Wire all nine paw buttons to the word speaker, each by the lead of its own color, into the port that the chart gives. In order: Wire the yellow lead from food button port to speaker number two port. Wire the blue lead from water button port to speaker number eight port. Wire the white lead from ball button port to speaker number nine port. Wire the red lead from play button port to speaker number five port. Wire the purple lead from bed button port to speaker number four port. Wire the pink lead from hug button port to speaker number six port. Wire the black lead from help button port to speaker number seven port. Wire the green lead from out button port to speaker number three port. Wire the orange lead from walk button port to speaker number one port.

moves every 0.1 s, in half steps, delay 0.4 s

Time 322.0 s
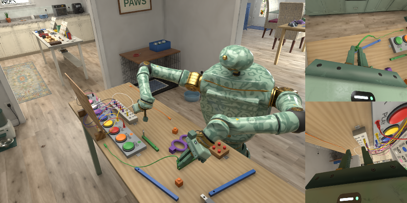C530 R466673520470571564410500457033e480616555 L514655394431571487481499598011e625618407

L474498522500506500500 B500498516
L476498520500506500500 B500498515
L478498520500506500500e478498512 B500499514
L478498520500504502500 B500499513
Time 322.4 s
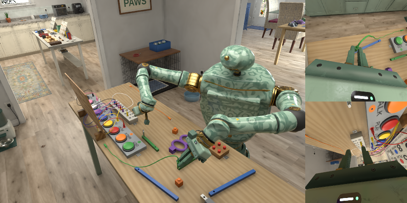C530 R466673511466571562412500452033e478616546 L514654394431571487481500598011e624619411

L482498518500504502500 B500498512
L482498516500504500500 B500498512
L482498516500504500500 B500499511
L484498514500504500500 B500499511
